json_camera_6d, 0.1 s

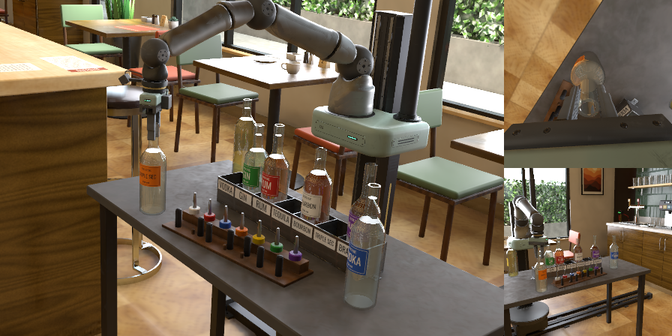R -271 -93 1839, -7 95 32, 17 -31 94, 27. Base. Camera 749, 6 -94 -32
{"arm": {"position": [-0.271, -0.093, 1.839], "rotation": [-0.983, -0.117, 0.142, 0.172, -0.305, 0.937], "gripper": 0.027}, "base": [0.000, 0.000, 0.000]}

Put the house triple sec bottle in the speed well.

{"arm": {"position": [-0.270, -0.098, 1.837], "rotation": [-0.983, -0.115, 0.143, 0.172, -0.304, 0.937], "gripper": 0.000}, "base": [0.000, 0.000, 0.000]}
